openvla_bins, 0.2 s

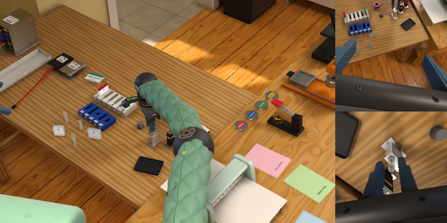R -65 55 2144, 5 73 68, -38 -61 69, 23. L -518 -43 1754, 70 18 69, 39 72 -58, 110. Camera 1571, -5 -73 -68

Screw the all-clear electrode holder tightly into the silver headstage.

128 128 128 127 128 128 47 128 128 128 128 128 128 255
